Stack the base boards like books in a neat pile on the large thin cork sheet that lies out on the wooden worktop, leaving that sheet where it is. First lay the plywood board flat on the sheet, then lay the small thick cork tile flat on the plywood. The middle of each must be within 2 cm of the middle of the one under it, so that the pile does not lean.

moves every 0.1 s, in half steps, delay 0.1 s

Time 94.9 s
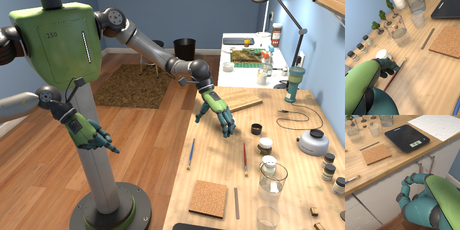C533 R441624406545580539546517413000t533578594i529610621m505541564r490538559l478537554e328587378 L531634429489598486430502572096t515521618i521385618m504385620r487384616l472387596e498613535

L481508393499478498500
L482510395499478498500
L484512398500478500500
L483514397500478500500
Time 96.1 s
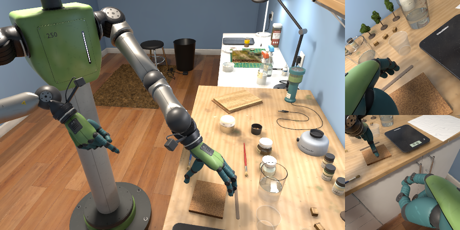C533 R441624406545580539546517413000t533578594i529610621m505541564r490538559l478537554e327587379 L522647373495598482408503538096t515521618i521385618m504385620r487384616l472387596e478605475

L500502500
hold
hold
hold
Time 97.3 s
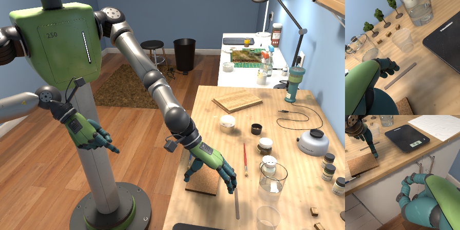C533 R441624406546580539546517413000t533578594i529610621m505541564r490538559l478537554e327587379 L522646376498599487406502535096t515521618i521385618m504385620r487384616l472387596e478605474

L498508525518494495500
L498516518515496497500
L499514510
L499504503
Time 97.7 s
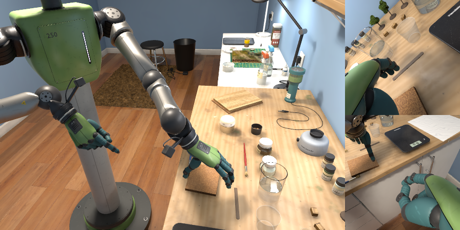C533 R441624406546580539546517413000t533578594i529610621m505541564r490538559l478537554e327587379 L521647381501600499405501532096t515521618i521385618m504385620r487384616l472387596e478604473

hold
hold
L500490512502498499500
L499482524
L497488540
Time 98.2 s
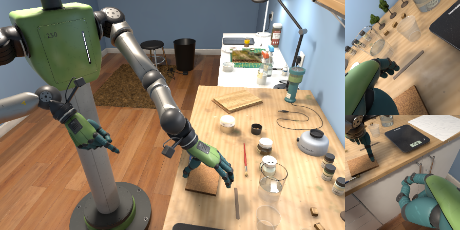C533 R441624406546580539546517413000t533578594i529610621m505541564r490538559l478537554e327587379 L521647382502600500405502531096t515521618i521385618m504385620r487384616l472387596e478605474

L496498548
L495510544500498500500
L496518531e509520532
L500514514
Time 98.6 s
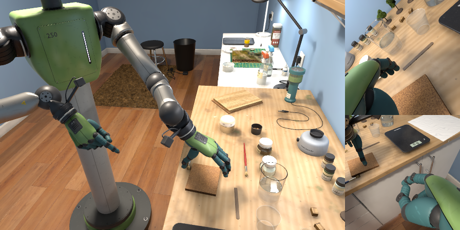C533 R441624406546580539546517413000t533578594i529610621m505541564r490538559l478537554e327587379 L520646391502600499405502530096t515521618i521385618m504385620r487384616l472387596e480611483

L501506504
hold
L501500502
hold
L501510497
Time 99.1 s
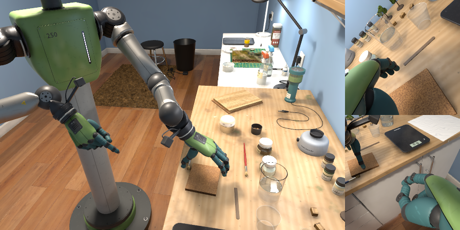C533 R441624406546580539546517413000t533578594i529610621m505541564r490538559l478537554e327587379 L520648393502600500405502530096t515521618i521385618m504385620r487384616l472387596e481612485

L499522496
L499530498
L499530498
L499528498
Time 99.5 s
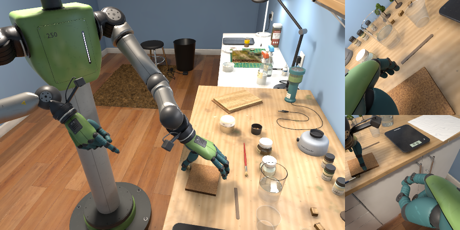C533 R441624406546580539546517413000t533578594i529610621m505541564r490538559l478537554e327587379 L520651393502600500405502530096t515521618i521385618m504385620r487384616l472387596e480613485

L499524498
L500520500
L500516500
hold
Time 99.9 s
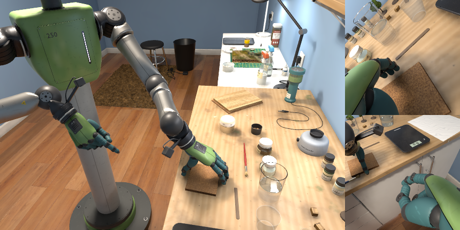C533 R441624406546580539546517413000t533578594i529610621m505541564r490538559l478537554e327587379 L520657393502600500405502530096t515521618i521385618m504385620r487384616l472387596e479614485

hold
hold
Lt500497502i500500501m500502502r500502502l500503502
Lt500495503i500503502m500504503r500505503l500505504
Li500504503m500505503
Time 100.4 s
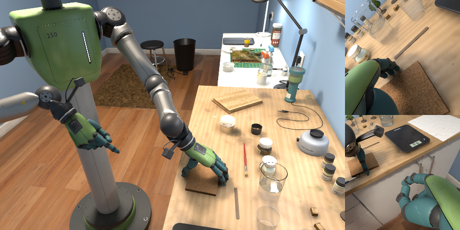C533 R441624406546580539546517413000t533578594i529610621m505541564r490538559l478537554e327587379 L520658393502600500405502530096t515521618i521385619m504385620r487385617l472389597e479614485

Li500505503m500506503r500506503l500505503
Lt500495503i500505503m500507503r500505503l500506504
Li500506503m500507503r500504502l500505503
Lt500494503i500506503m500508503r500505501
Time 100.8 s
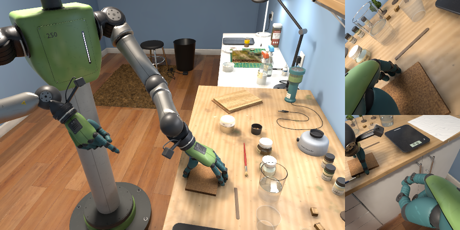C533 R441624406546580539546517413000t533578594i529610621m505541564r490538559l478537554e327587379 L520657392502600499405502530096t515517621i521391623m504387623r487392621l472395602e479614485

Lt500492503r500505500
Lt500492503i500504502m500508502r500505500
Lm500508501r500506500
Li500505501r500506500
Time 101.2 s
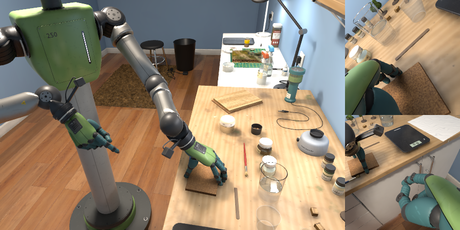C533 R441624406546580539546517413000t533578594i529610621m505541564r490538559l478537554e327587379 L520657392503600499405503530096t515513623i521397625m504390624r487398621l472397603e479614485

Lt500499500i501499500r500506500
Lm500504501r500501501
Ll500496498
Lt500499500
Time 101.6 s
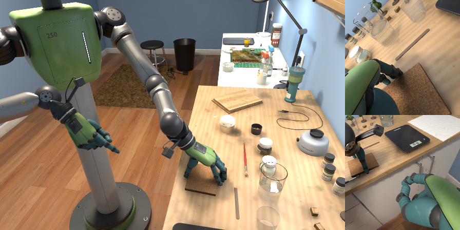C533 R441624406546580539546517413000t533578594i529610621m505541564r490538559l478537554e327587379 L521657392503600499405503530096t515514622i521397625m504393624r487401621l472397603e479614485

Lt500490503i500501500m500499500r500499500
Lt500484504i500503501m500501500l500501500
Lt500479505i499506502m500502501r500501500l500502501
Lt501479504i499506502m500504501l500501500
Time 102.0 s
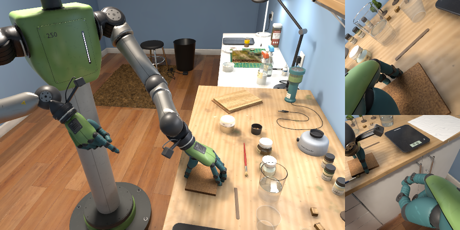C533 R441624406546580539546517413000t533578594i529610621m505541564r490538559l478537554e327587379 L520657392502600499405502530096t515511623i521398625m504392624r487399622l472395602e479614485

Lt501481503i500508502m500505501l500498499
Lr500504501
Lt500483503
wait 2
L499506503
L499502503
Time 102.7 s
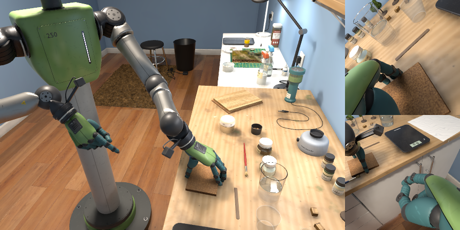C533 R441624406546580539546517413000t533578594i529610621m505541564r490538559l478537554e327587379 L520657392502600499405502530096t515510624i521397625m504395625r487399622l472393601e479614485

L500500500m500501500r500503500l500501501
L500494500
L500488500
L500484500l500502501
L500480500
